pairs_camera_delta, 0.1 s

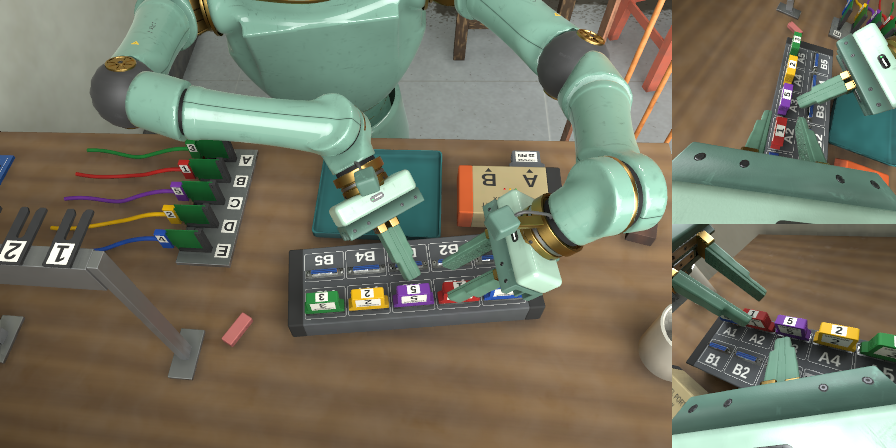R 97 60 729, 47 88 7, -86 47 -20, 0. L 150 66 678, -59 45 67, -4 -84 54, 34. Camera 724, -11 -54 -83

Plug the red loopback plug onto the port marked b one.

R: position x=+0 y=+1 z=+1 rotation rx=-0.5 ry=-0.8 rz=-1.8 grip=+1 | L: position x=-2 y=+2 z=+2 rotation rx=-0.2 ry=-0.1 rz=+0.0
